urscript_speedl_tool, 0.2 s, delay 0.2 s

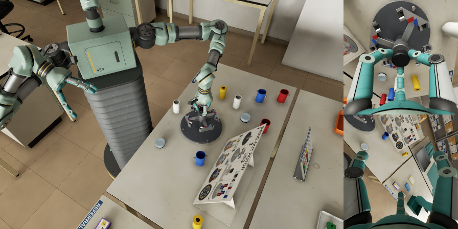R -350 637 611, 73 63 -26, -9 -29 -95, 142, tips 0 -82 147, 71 41 147, -71 41 147. L 126 1006 844, 0 100 0, -91 0 40, 38, tips 0 27 146, 23 -13 146, -23 -14 146. Base. Camera 1159, -3 78 63, 100 4 0

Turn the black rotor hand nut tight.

speedl(in_tool([0.000, 0.000, 0.000, 0.00, 0.00, 0.00]), a=5) # right
rq_move(0) # right
set_thumb([0.000, 0.000, 0.000]) # right
set_index([0.000, 0.000, 0.000]) # right
set_middle([0.000, 0.000, 0.000]) # right
speedl(in_tool([0.002, -0.002, 0.000, 0.00, 0.00, 0.00]), a=5) # left
rq_move(222) # left
set_thumb([0.000, -0.051, -0.031]) # left
set_index([-0.056, 0.032, -0.050]) # left
set_middle([0.060, 0.028, -0.047]) # left
set_base([0.000, 0.000, 0.00])
